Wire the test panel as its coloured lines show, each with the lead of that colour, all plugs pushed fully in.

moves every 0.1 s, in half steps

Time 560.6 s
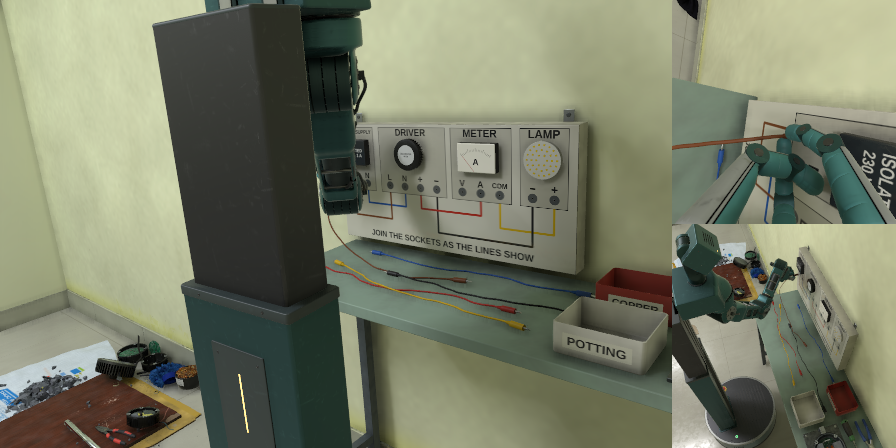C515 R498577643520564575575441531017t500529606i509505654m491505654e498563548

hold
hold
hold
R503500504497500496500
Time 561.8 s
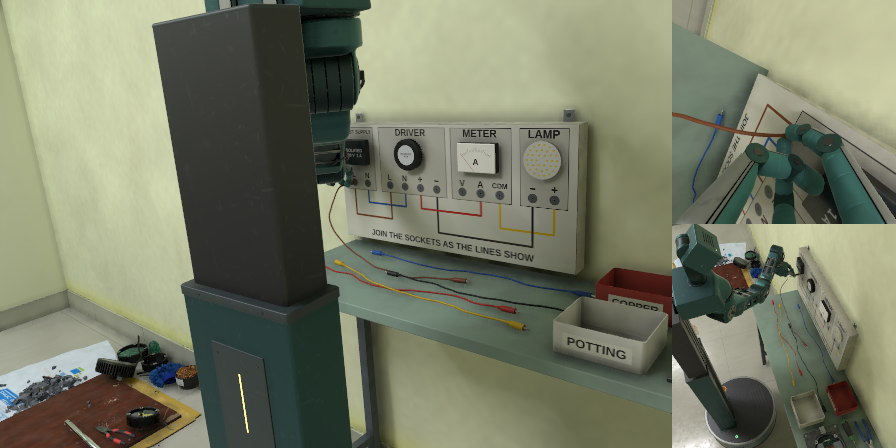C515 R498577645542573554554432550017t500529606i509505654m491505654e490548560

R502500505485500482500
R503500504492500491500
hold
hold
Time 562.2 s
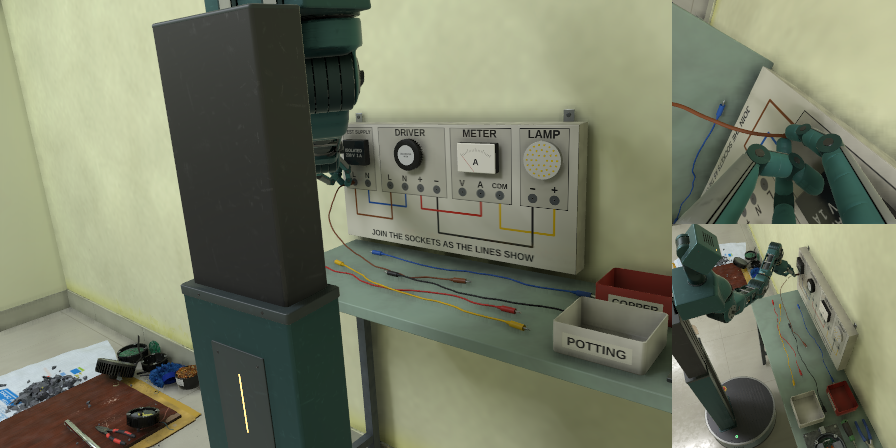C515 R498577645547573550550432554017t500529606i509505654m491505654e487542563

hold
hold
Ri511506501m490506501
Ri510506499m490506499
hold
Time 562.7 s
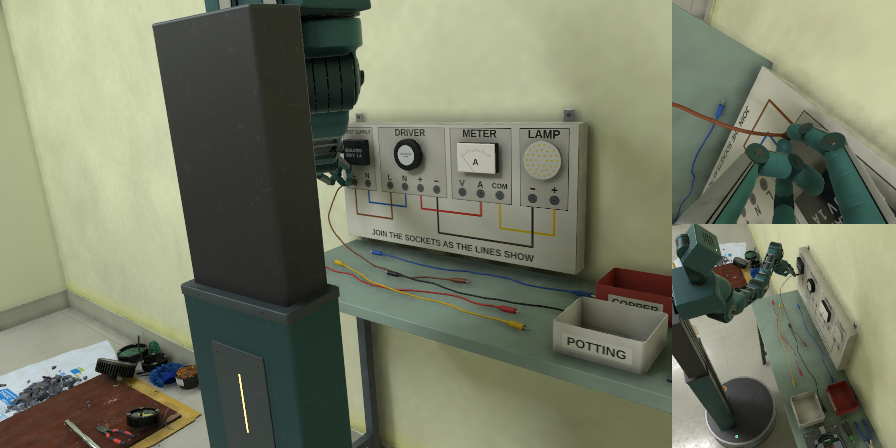C515 R498577645547573550550432554024t500529606i514508654m487508654e487542563

Ri507504500m492504500
Ri502501500m498501500
Ri500500499
Rm501499499
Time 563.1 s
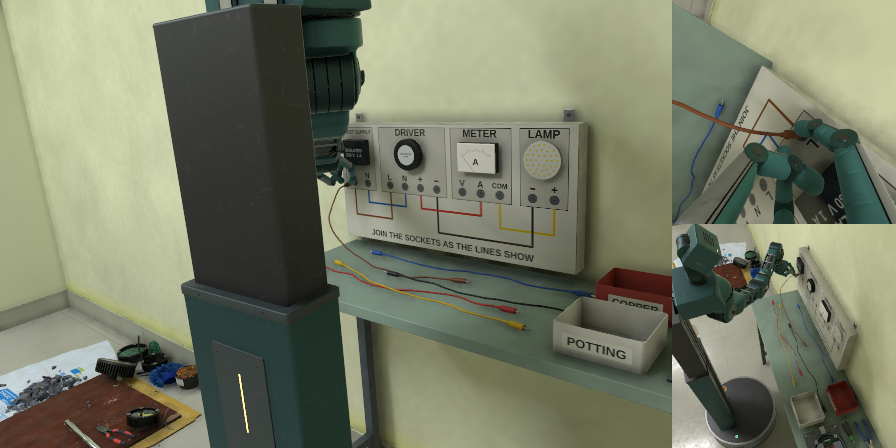C515 R498577645547573550550432554033t500529606i519511653m481511654e487542563

hold
hold
hold
R499508497
R496514495
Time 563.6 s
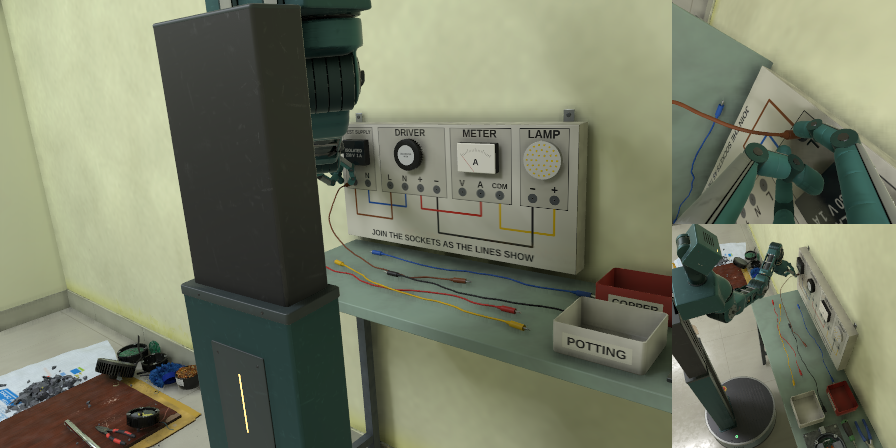C515 R498577645547573550550432554031t500529606i519511653m482511653e487543563

hold
hold
hold
hold
R501500498i492495500m508495500
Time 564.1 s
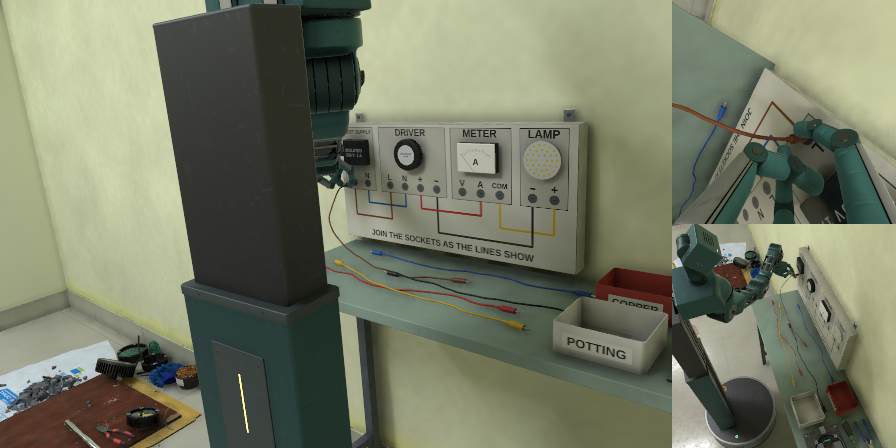C515 R498579645547573550550432554031t500529606i519511653m482510653e487543563

Ri489494499m512493499
Ri488493498m512493498
Rm507496498
Ri492495498m506496498
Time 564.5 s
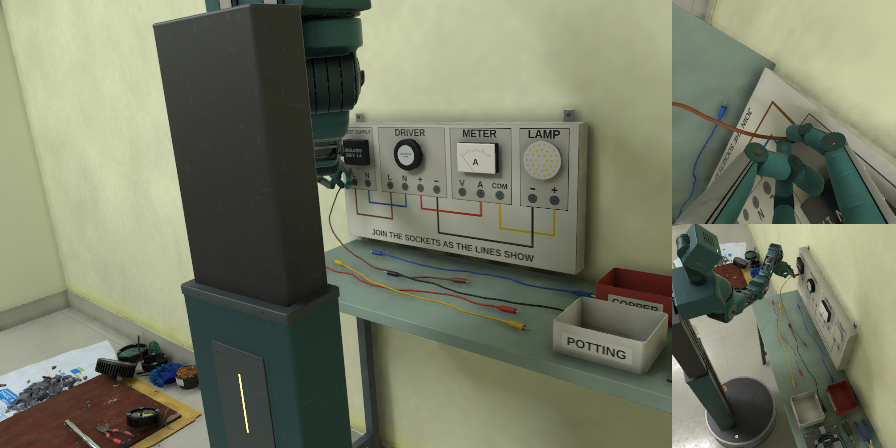C515 R498579644547573550550432554018t500529606i510506653m491505653e487544562

Ri488493496m510494496
Ri485491493m513492493
Ri483490491m516491491
Rt500500499i481489487m518489488
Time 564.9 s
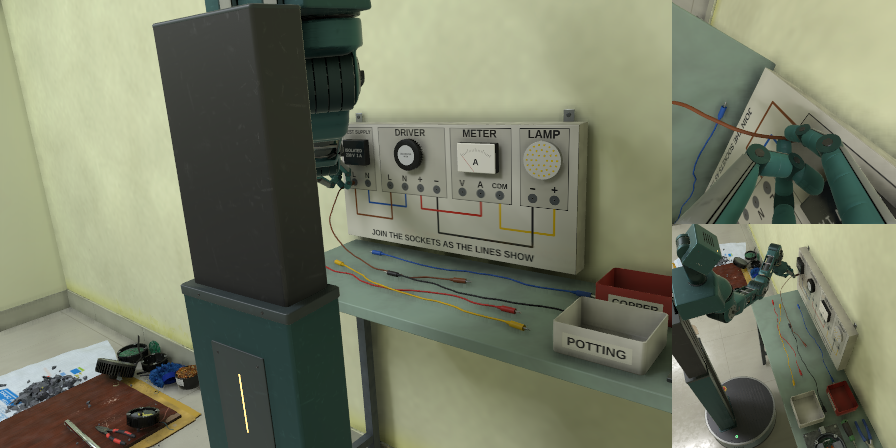C515 R498579644547573550550432554016t500529606i508505654m491505654e487544562

Rm519489487
hold
hold
hold
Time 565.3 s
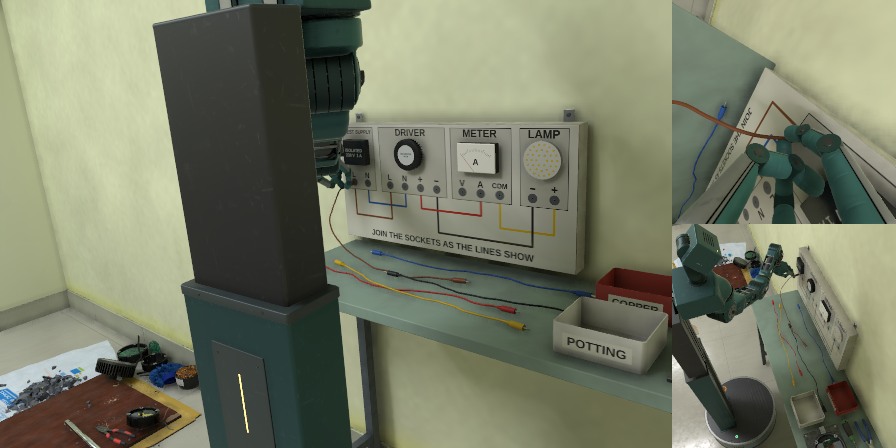C515 R498579644547573550550432554016t500529605i508505654m491505653e487544562

R500496500
R502494501
R504494505
R507496508
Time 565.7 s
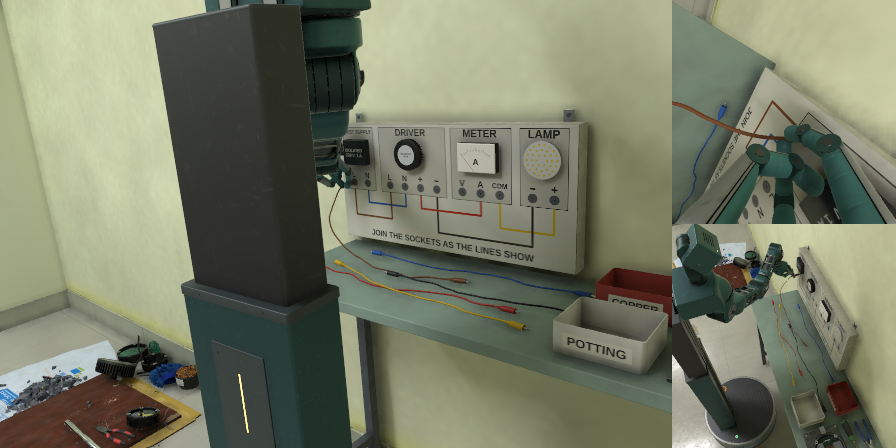C515 R498578644546574549550432554016t500529605i508505653m491505653e487543563

R511496513i496497496m506497496
R514498515i494497495m508495494
R518500517i493496494m510494493
R518500517i489493492m513493491
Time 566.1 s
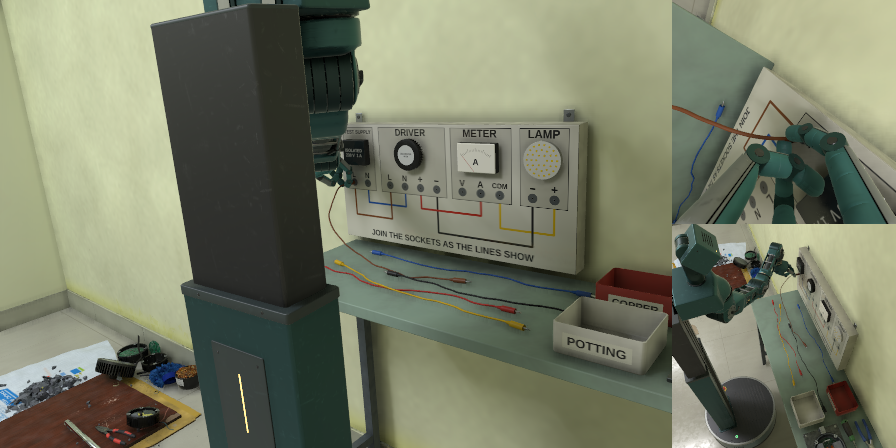C515 R499578646546574549549432554017t500529605i510506652m492505652e488541564

R520500518i485491491m515492490
R519500520t500500501i483490490m517490489
hold
R516498516
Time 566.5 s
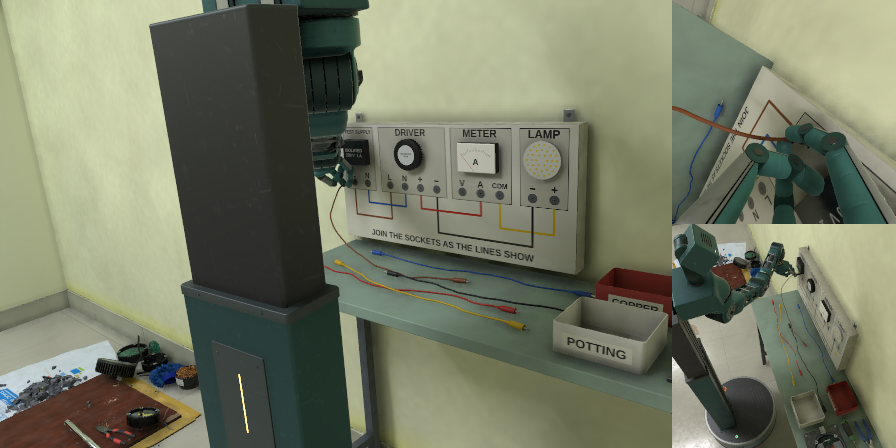C515 R499578646546574549549433555017t500529606i509505652m492505652e488540565

R512498511i493496499m505497499
R508498507i490494498m507496499
R505500503t500500499i489494498m510494498
R502502501i487492495m513493495
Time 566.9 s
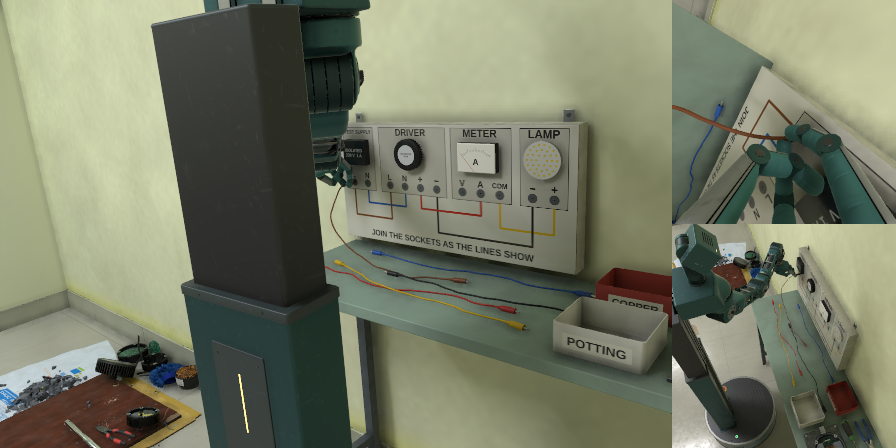C515 R499578646546573550550432554016t500529606i509505654m491505654e488541564

R503502502i484491491m516491491
Ri483490488m516491489
hold
hold
Rt500500502i495497495m505497495
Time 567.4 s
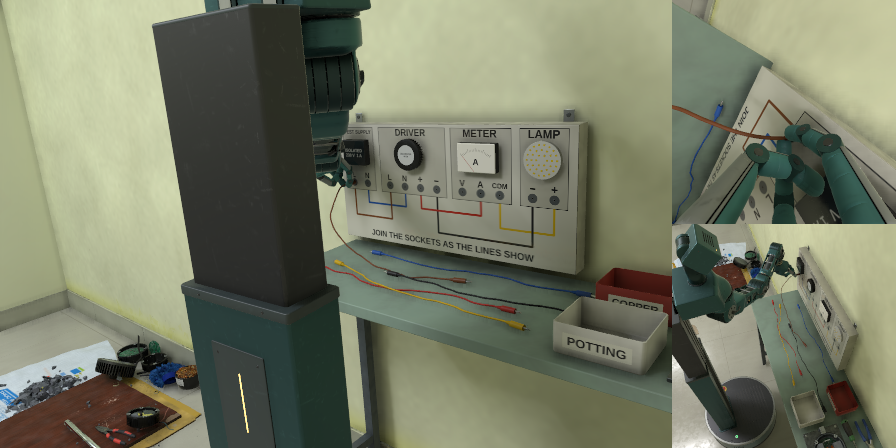C515 R499578646546573550550432554016t500529605i509505654m491505654e488542564

Rt500500501i507504499m493504499
Ri510506499m490506499
Ri510506499m490506499
Rt500500499i510505501m491505501
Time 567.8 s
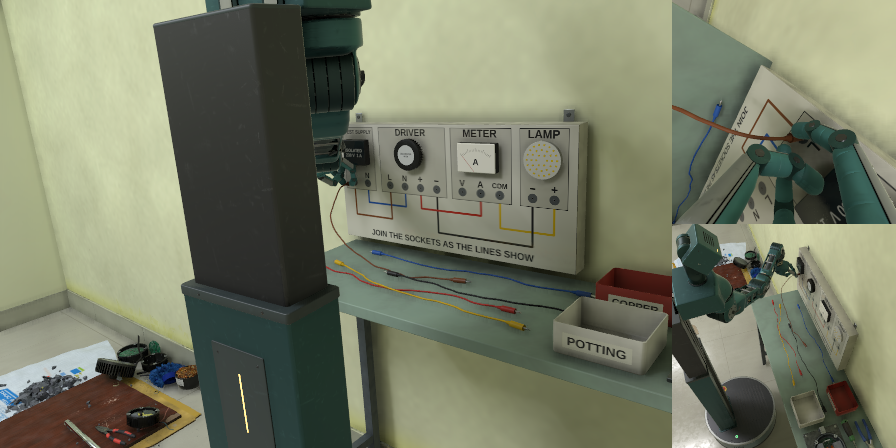C515 R500578646547573550550432554030t500529606i518510652m482510652e488542564

Ri503502501m497502501
Rt500500499i500500501m500500501
Ri498499500
Rt500500501
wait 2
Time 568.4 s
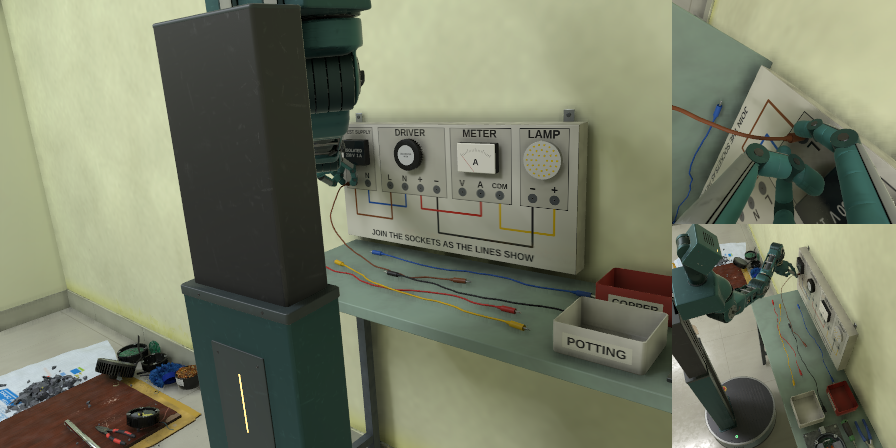C515 R499578646547573550550432554032t500529606i519511653m481511653e488542564

R486492485510508494500
R472484473522514489500
R467480461531510490500m500500499
R482482455535502490500
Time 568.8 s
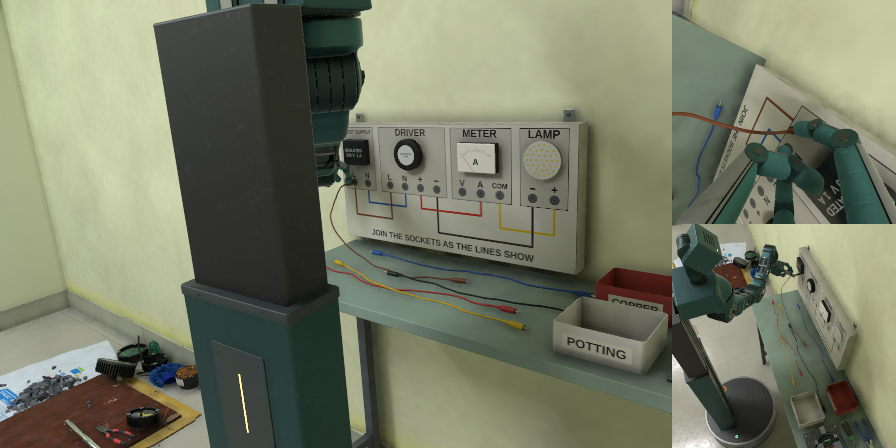C515 R495575642553564556549423541032t500529606i519511653m481511653e484551557

R520494445533496491500
R555510439525494493500
R578538447506496497500
R580566460491498500500
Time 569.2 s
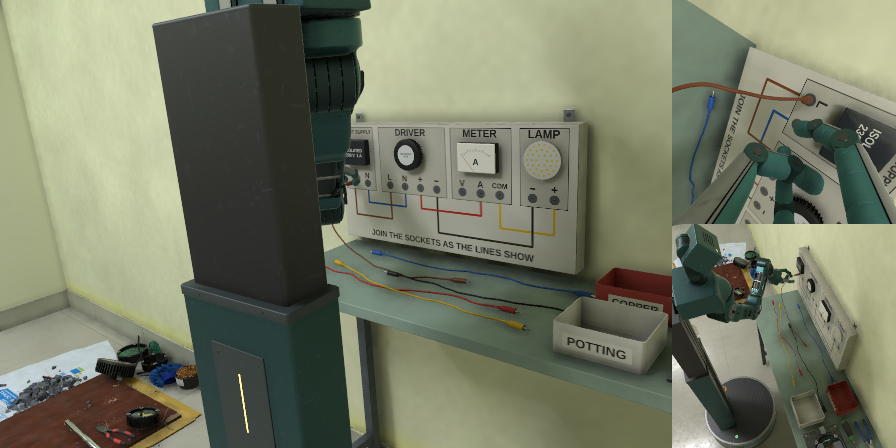C515 R503577630554552567544415530032t500529606i519511653m481511652e488568542

R573584472478498502500
R567592478472498505500
R564592481470498508500
R562592480472498509500
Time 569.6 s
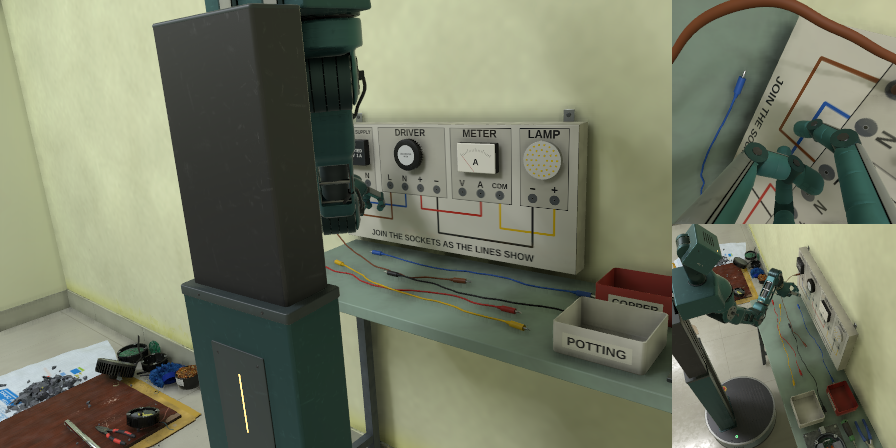C515 R518595625551564557546423545032t500529606i519511653m481511652e496571539

R555582483483500506500
R543566485
R523538492
R506512497
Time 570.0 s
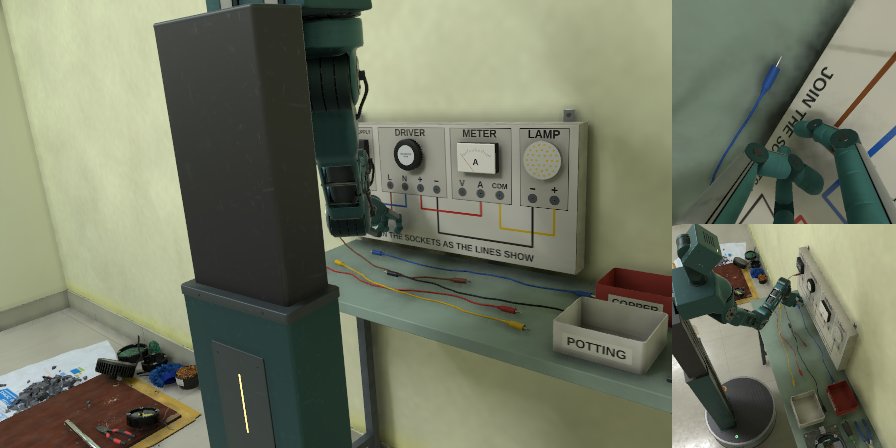C515 R527609622549570552548428550032t500529606i519511653m481511652e501572537

R500500500
hold
R502504501
R504522500
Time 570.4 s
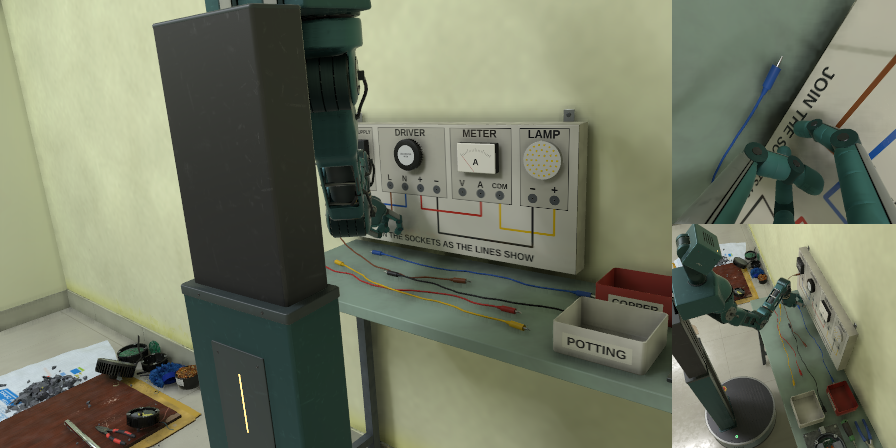C515 R527610622549570552548428550032t500529606i519511653m481511652e501572537

R508542498
R512554495499498497500
R511556497
R508546498
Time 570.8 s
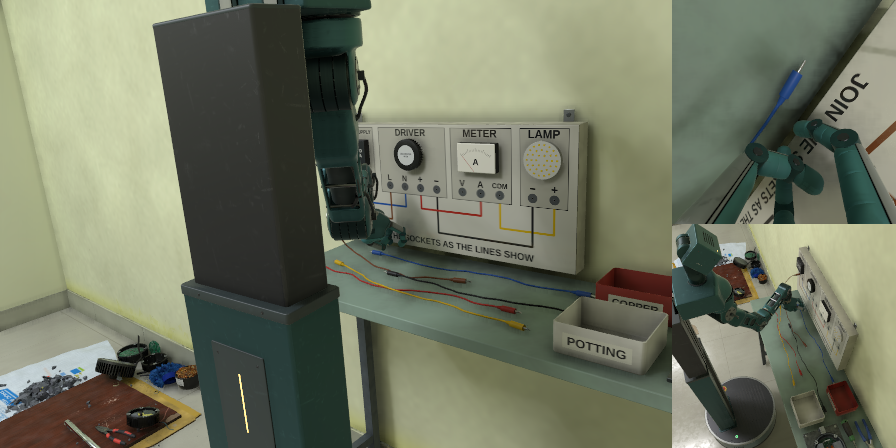C515 R529620622550569553547428551032t500529606i519511653m481511652e501573535

R504534497
R498524495
R492518491
R480510479
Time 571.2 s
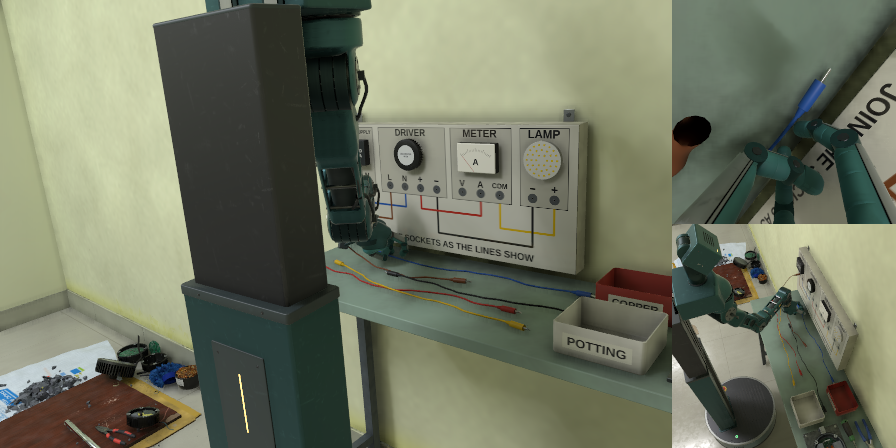C515 R529625621550569553547428551032t500529606i519511653m481511652e501574534

R471502470
R462500458i499499499
R458498456
R473482471i498499498
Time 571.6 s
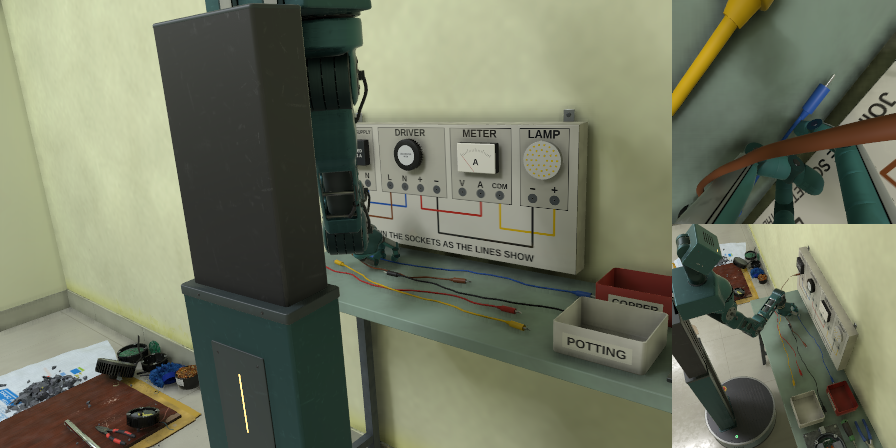C515 R522626613549569553547428551032t500529606i519511652m481511652e498579526

R492462493i499499499
R504444505i500500501
R504440505
R502458501
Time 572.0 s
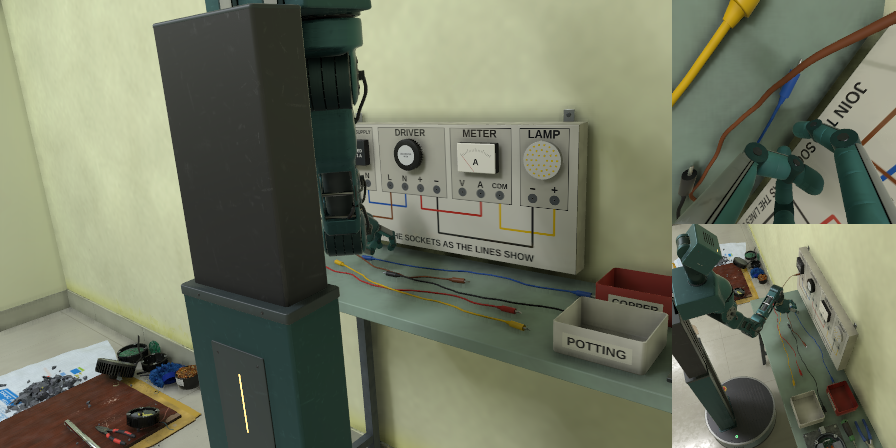C515 R521616612549569553547428551031t500529606i518511652m481511652e498578527

hold
hold
hold
hold
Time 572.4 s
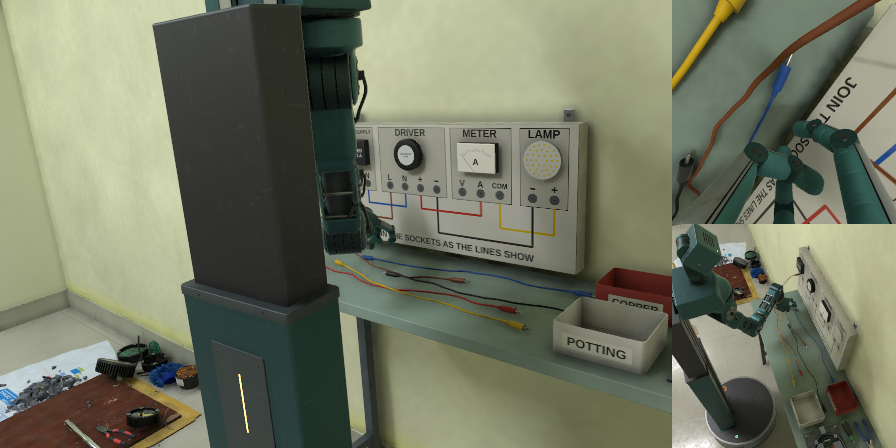C515 R521614612549569553547428551032t500529606i518511653m481511652e498578527

hold
hold
hold
hold
hold
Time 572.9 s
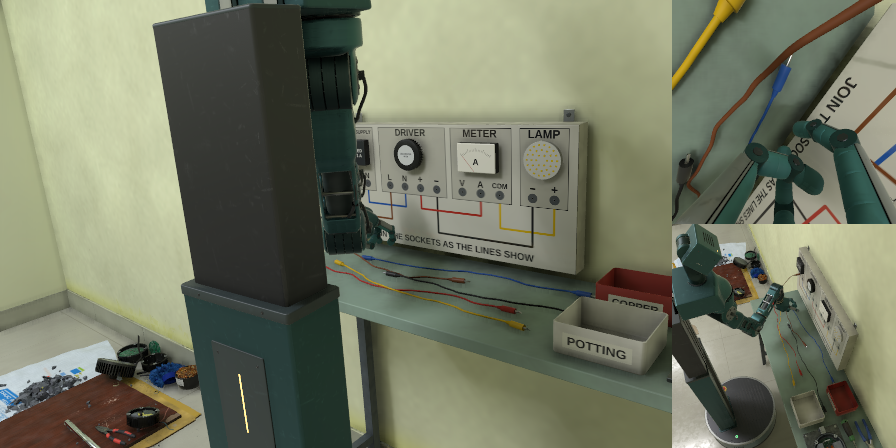C515 R521614612549569553547428551032t500529606i518511653m481511652e498578527

R500500500500488500500
R500498500500474500500
R500498500500464500500
R498498499500462500500
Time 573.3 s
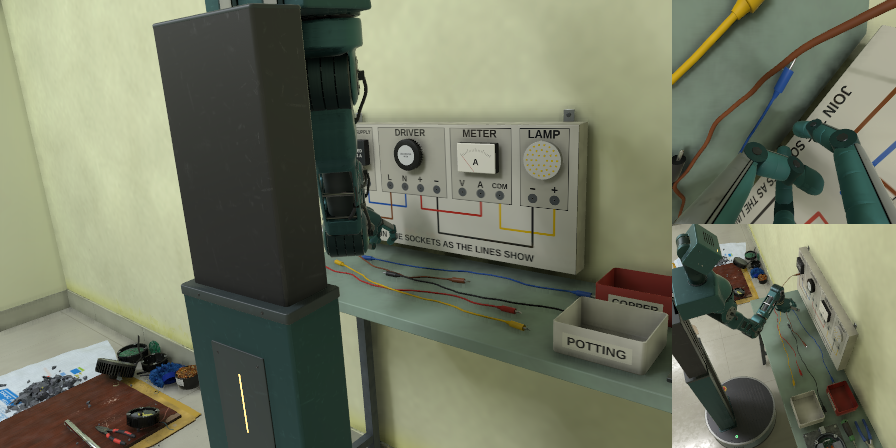C515 R520613613541569560539428557032t500529606i518511653m481511652e499579525

R498500499499460502500
R499500502499460502500
R501500503500460500500
R499500502500460500500
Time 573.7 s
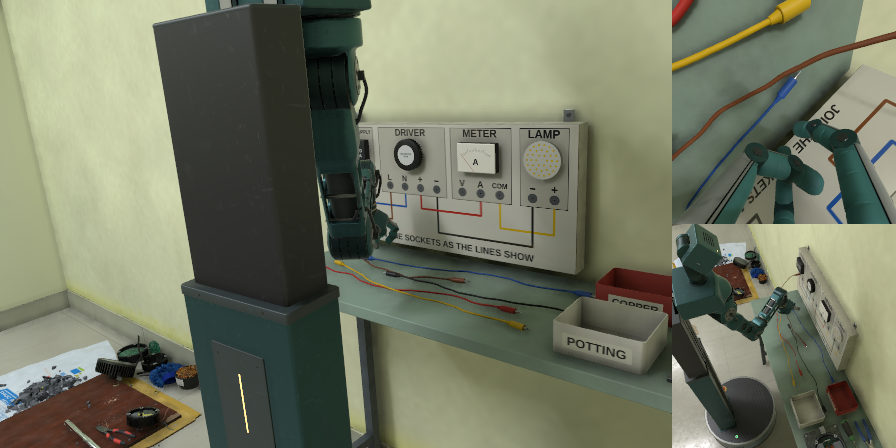C515 R520613613522570568521428566032t500529606i518511653m481511652e501580523

R499500502500460500500
R499500502500460500500
R501500503500460500500
R501498503500460500500
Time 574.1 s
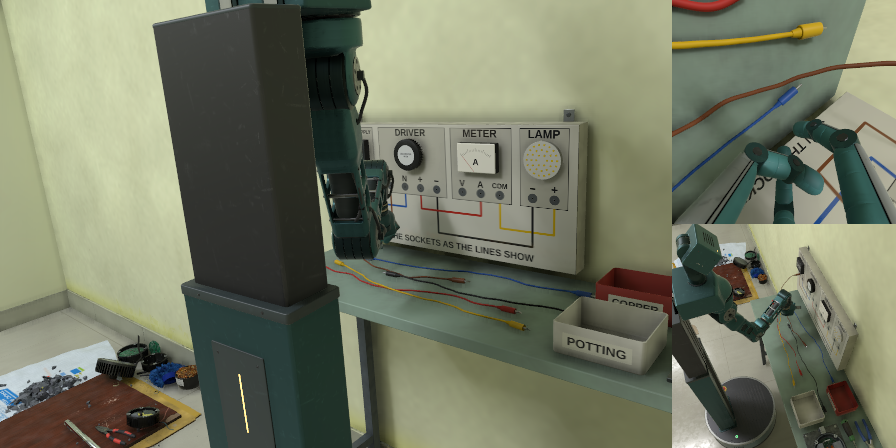C515 R519613613502570572502428570031t500529606i518511653m481511652e504580523

R500498504500460500500
R500498504500462500500
R500500504500462500500
R499500506500460500500
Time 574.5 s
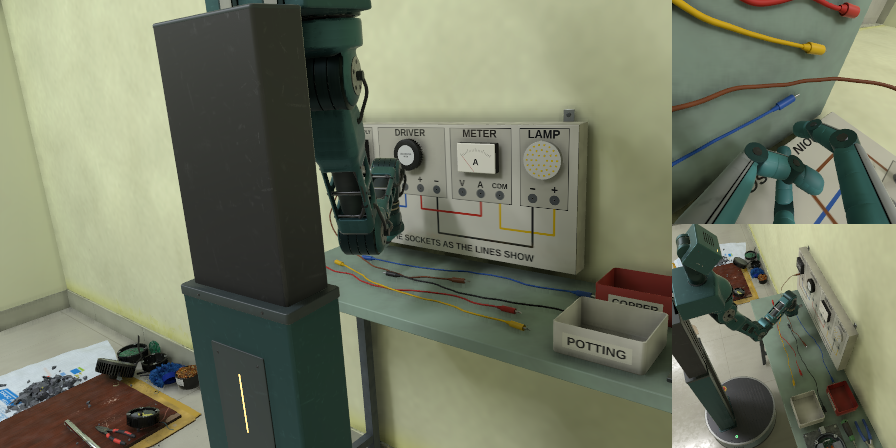C515 R518613614482570569482428567032t500529606i518511653m481511652e507578525

R499500506500460500500
R499500506500460500500
R499498506500460500500
R500498504500462500500
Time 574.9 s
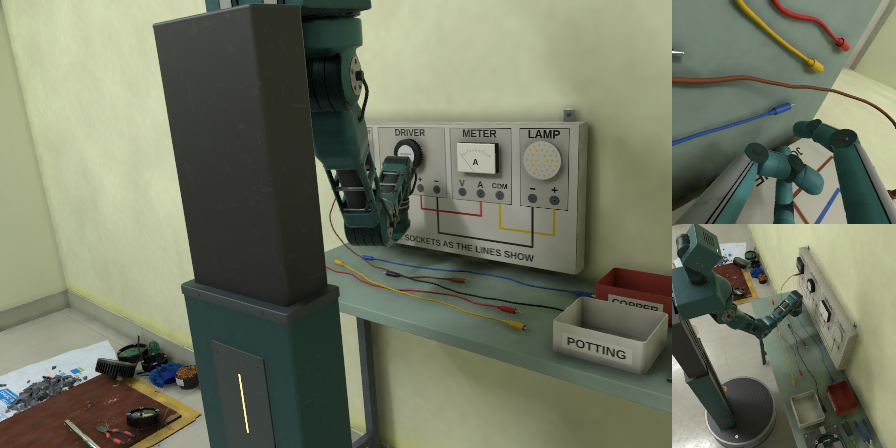C515 R518613615462569561464428559031t500529606i518511653m481511652e511575530

R500500504500468500500
R500500504500474500500
R499500502500484500500
hold
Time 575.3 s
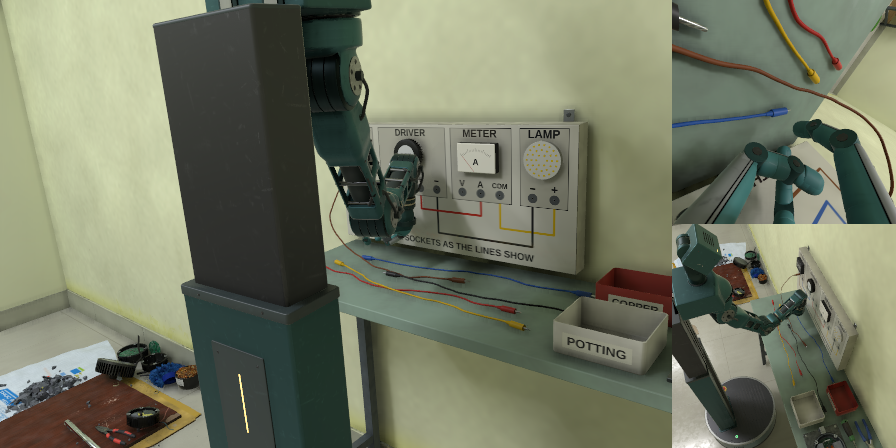C515 R517613616451569553453428551032t500529606i518511653m481511652e514572534

R500500500
hold
R499504502
R496524503
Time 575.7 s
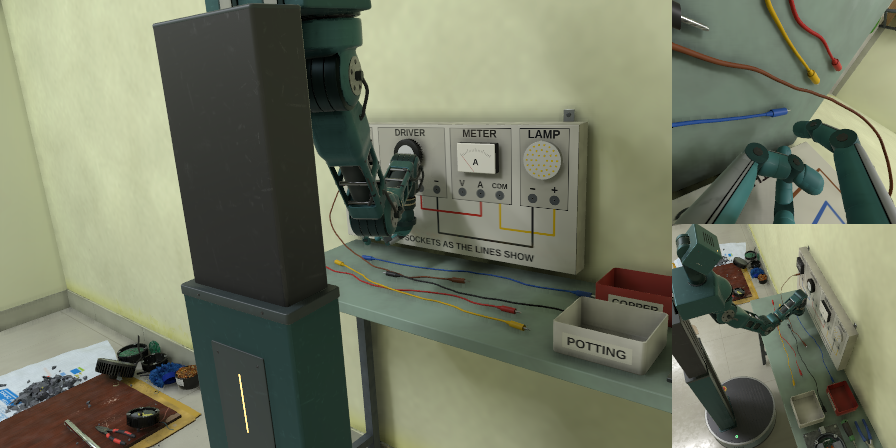C515 R517613616451569553453428551032t500529606i518511653m481511652e514572534

R495544504500498500500
R495546504
R497536505
R499530502
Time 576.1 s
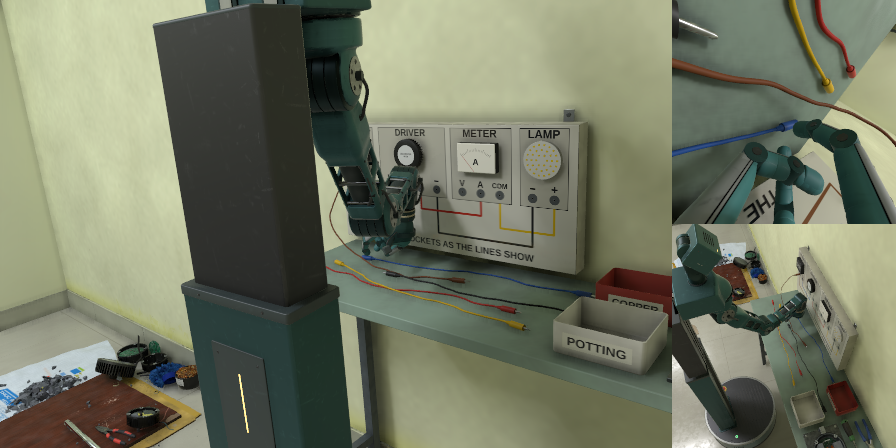C515 R516622617451569553453428551032t500529606i518511653m481511652e513572534

R500524500
R501514498
hold
hold
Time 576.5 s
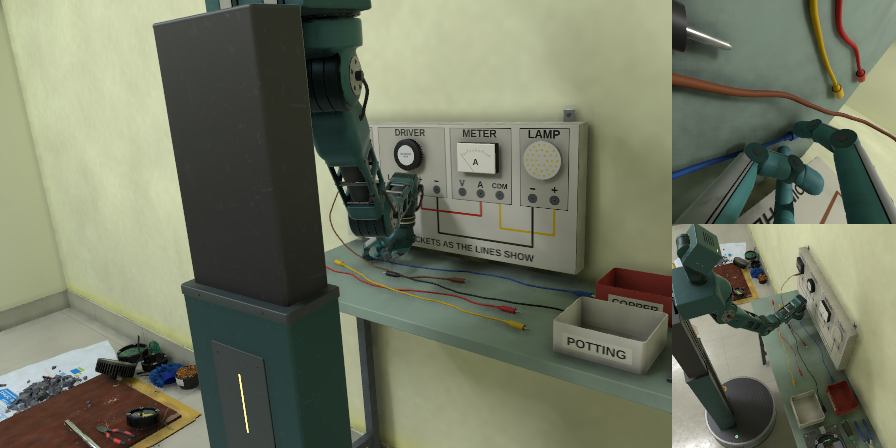C515 R516625617451569553453428551032t500529606i518511653m481511652e513572534

R500500500
Ri492495499m508495500
Ri488493499m510494500
Ri489493498m511494499
Ri491495498m508495498
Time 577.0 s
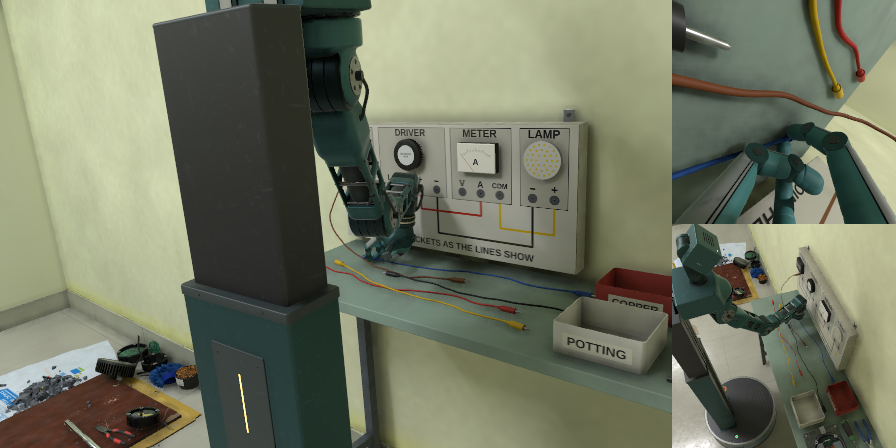C515 R516625617451569553453428551020t500529606i511506653m489506653e513572534

Ri488493496m508495498
Ri485492494m511493496
Ri484491492m514492494
Rt500500499i481489488m517490491
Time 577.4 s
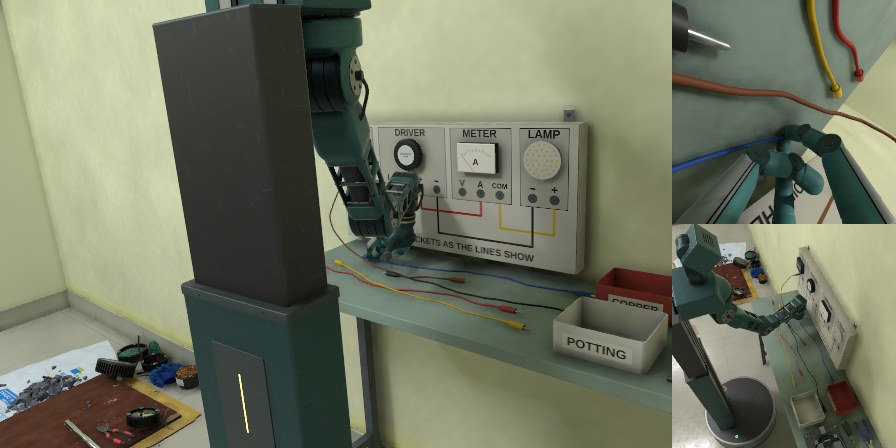C515 R516624617451569553453428551017t500529606i509505654m490506654e513572534

Ri481489487m519489488
Rm520489487
hold
hold
R499502502498500499500t500500501
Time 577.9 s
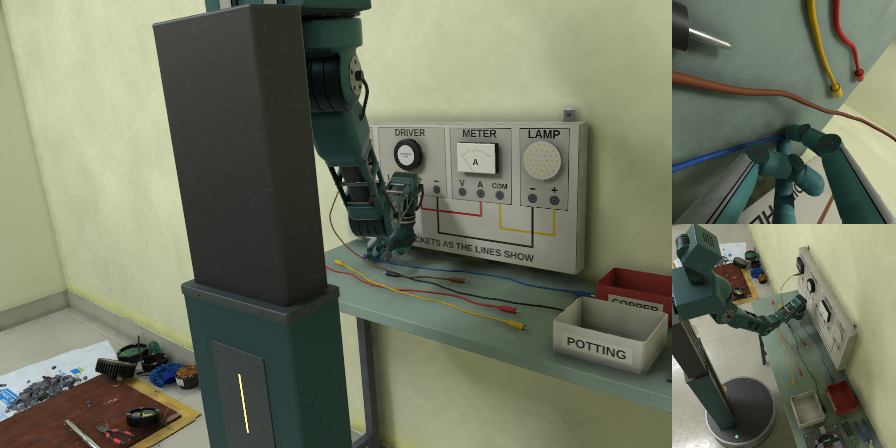C515 R516624617451569553453428551017t500529605i509505654m491505654e513572534

R499490502e499486502
R499474502e499470502
R499456502e500458500
R500446500e500456500
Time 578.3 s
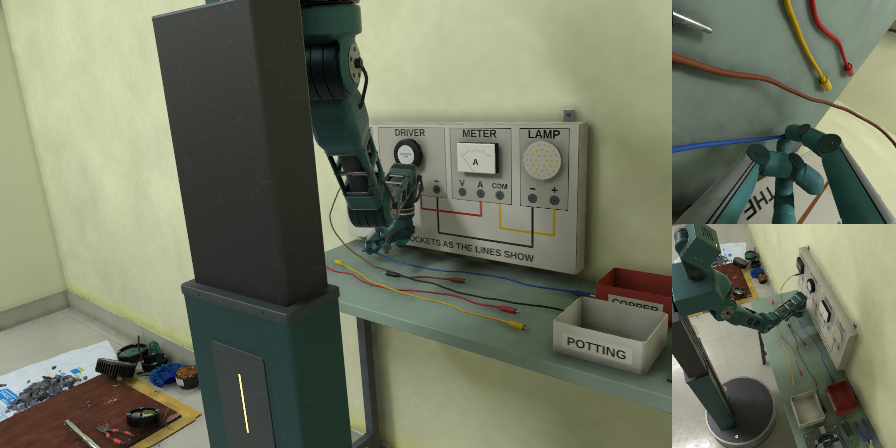C515 R516618617451570552453428551017t500529606i509505654m491505654e513568534

R501448498e500458500
R501454498e500458500
R500460500e498458499
R499460502e500458500
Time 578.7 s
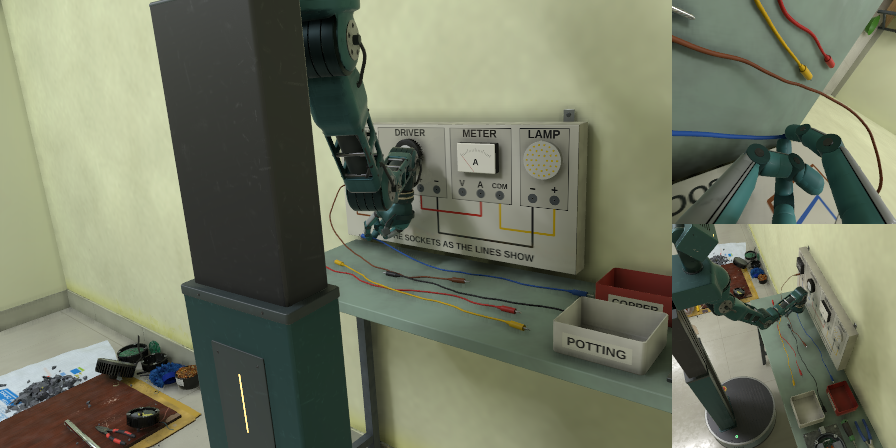C515 R516608617451570552453428551017t500529606i509505654m491505654e513559534

R500460500e500458500
R500458500e500458500
R500458500e500458500
R500460500e498458499
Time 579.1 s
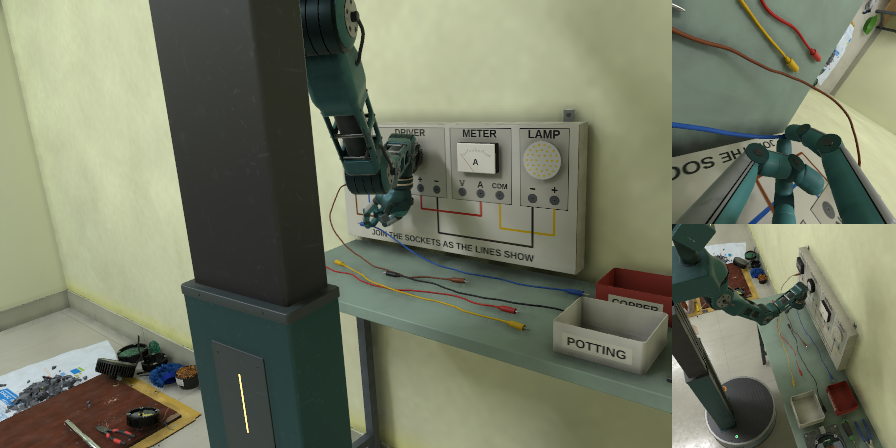C515 R516600617451570552453428551017t500529606i509505654m491505654e513550534

R500464500e498458499
R500476500e499462497
hold
hold
